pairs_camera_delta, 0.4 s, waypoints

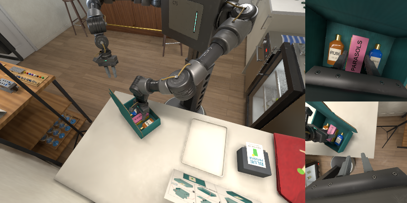R -255 -165 901, 12 80 59, -98 -1 21, 30. L -79 95 944, -9 69 72, -61 -61 51, 52. Base. Camera 852, -8 -59 -80

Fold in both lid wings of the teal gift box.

R: position x=+0 y=+0 z=+0 | L: position x=+10 y=-44 z=-69 rotation rx=+0.5 ry=+2.1 rz=+3.6 | base forward=+0 left=+0 turn_left=+0.0
